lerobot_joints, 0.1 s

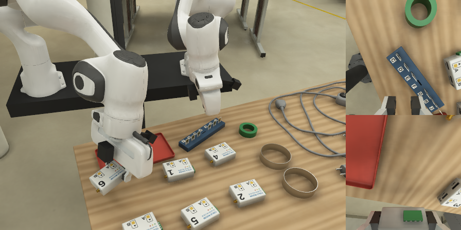R joints 13 45 15 82 -32 53 -77, 742 -81 78, 18 -20 -96, 86 51 5, 55. L joints 3 11 15 134 -19 36 117, 549 213 89, 3 13 -99, 99 -11 2, 20. Camera 1254 -74 610, -78 20 -59, 23 97 1
{"right_j1.pos": 13.2, "right_j2.pos": 45.3, "right_j3.pos": 15.2, "right_j4.pos": 82.4, "right_j5.pos": -32.2, "right_j6.pos": 52.9, "right_j7.pos": -77.3, "right_grip.pos": 69, "left_j1.pos": 2.5, "left_j2.pos": 11.5, "left_j3.pos": 15.2, "left_j4.pos": 134.3, "left_j5.pos": -18.5, "left_j6.pos": 36.5, "left_j7.pos": 116.6, "left_grip.pos": 25}

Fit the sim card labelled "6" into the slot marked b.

{"right_j1.pos": 11.9, "right_j2.pos": 44.9, "right_j3.pos": 17.1, "right_j4.pos": 81.2, "right_j5.pos": -25.2, "right_j6.pos": 55.6, "right_j7.pos": -71.0, "right_grip.pos": 56, "left_j1.pos": 10.5, "left_j2.pos": 11.1, "left_j3.pos": 6.7, "left_j4.pos": 134.6, "left_j5.pos": -14.3, "left_j6.pos": 35.7, "left_j7.pos": 119.4, "left_grip.pos": 25}
